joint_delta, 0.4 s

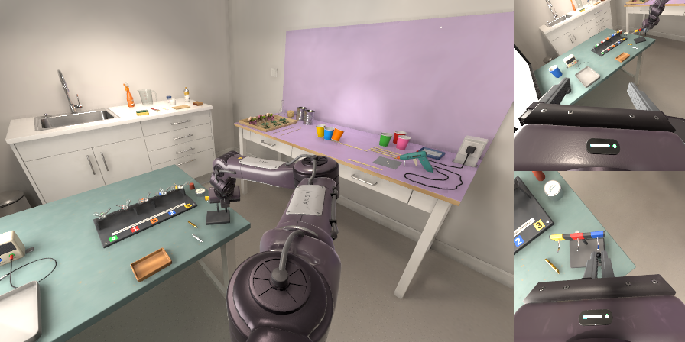R joints 90 104 -101 78 -54 -21 -48, 326 -788 93, 18 -52 -83, -95 -32 0, 7. L joints 54 57 -24 124 -62 14 -113, 470 65 380, 34 -86 -39, -92 -22 -32, 110. Torso joints 653. Camera 70 -92 633, 16 -87 -47, -98 -18 0

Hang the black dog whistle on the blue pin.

R498494497490506504498494 L500500500501500500501500
